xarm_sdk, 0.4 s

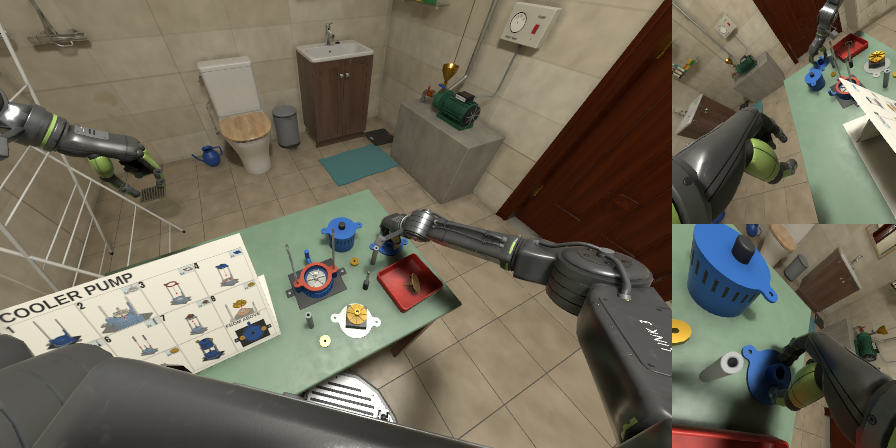R 585 -76 29, 7 -13 -99, 86 52 -1, 43, tips 15 18 124, 24 76 125, 6 75 125, -10 40 66, -21 39 60. L 384 481 337, 0 0 -100, -72 70 -1, 17, tips 15 -24 124, 15 -70 125, 7 -43 74, -10 -41 67, -21 -39 60. Base. Head 11 50. Camera 99 18 661, 63 12 -77, 19 -98 0
right.set_servo_cartesian([585.2, -76.0, 29.0, -179.6, 8.6, 121.2])
right.set_gripper_position(380)
right.move_thumb(14.8, 17.8, 124.2)
right.move_index(23.7, 76.0, 125.3)
right.move_middle(6.2, 75.5, 125.1)
right.move_ring(-9.8, 40.3, 66.4)
right.move_little(-21.4, 39.0, 60.1)
left.set_servo_cartesian([384.4, 481.3, 336.9, -179.7, 0.0, -134.1])
left.set_gripper_position(154)
left.move_thumb(14.8, -24.2, 124.3)
left.move_index(15.2, -69.8, 125.1)
left.move_middle(6.7, -43.2, 74.2)
left.move_ring(-9.7, -40.8, 66.5)
left.move_little(-21.0, -39.1, 59.8)
base.move(0.0, 0.0, 0.0)
head.move(11.2, 50.0)

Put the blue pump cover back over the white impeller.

right.set_servo_cartesian([585.8, -75.4, 22.8, -179.7, 8.7, 121.2])
right.set_gripper_position(260)
right.move_thumb(14.9, 24.1, 124.3)
right.move_index(23.7, 67.5, 125.3)
right.move_middle(6.2, 67.0, 125.1)
right.move_little(-21.2, 39.0, 60.2)
left.set_servo_cartesian([384.4, 481.1, 337.2, -179.7, 0.0, -134.1])
left.set_gripper_position(153)
left.move_thumb(14.6, -23.7, 124.2)
left.move_index(14.8, -70.0, 124.8)
left.move_middle(6.6, -43.3, 74.4)
left.move_little(-21.6, -39.2, 59.4)
base.move(-0.1, -0.2, 0.0)
head.move(11.1, 50.0)
